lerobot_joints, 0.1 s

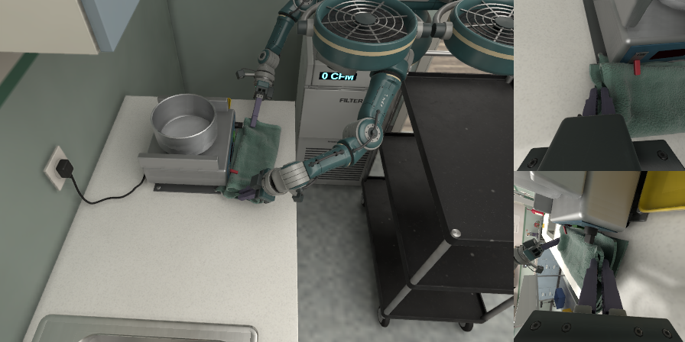R joints 90 -12 -137 59 -123 -17 128, 399 207 942, 18 85 -50, 14 -53 -84, 6. L joints 30 60 -4 50 85 -72 -40, 411 483 932, 58 -26 -77, -13 -97 22, 5. Torso joints 583. Camera 338 1072 1796, 4 -62 -79, -100 -5 0
{"right_j1.pos": 90.3, "right_j2.pos": -12.0, "right_j3.pos": -137.1, "right_j4.pos": 59.5, "right_j5.pos": -123.3, "right_j6.pos": -16.5, "right_j7.pos": 128.4, "right_grip.pos": 7, "left_j1.pos": 30.2, "left_j2.pos": 59.9, "left_j3.pos": -3.8, "left_j4.pos": 49.5, "left_j5.pos": 85.0, "left_j6.pos": -72.4, "left_j7.pos": -40.3, "left_grip.pos": 7, "t1.pos": 583.0}

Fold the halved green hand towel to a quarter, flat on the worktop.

{"right_j1.pos": 90.3, "right_j2.pos": -12.0, "right_j3.pos": -137.1, "right_j4.pos": 59.5, "right_j5.pos": -123.3, "right_j6.pos": -16.5, "right_j7.pos": 128.5, "right_grip.pos": 9, "left_j1.pos": 30.5, "left_j2.pos": 60.0, "left_j3.pos": -3.9, "left_j4.pos": 49.3, "left_j5.pos": 84.9, "left_j6.pos": -72.7, "left_j7.pos": -40.3, "left_grip.pos": 7, "t1.pos": 583.0}
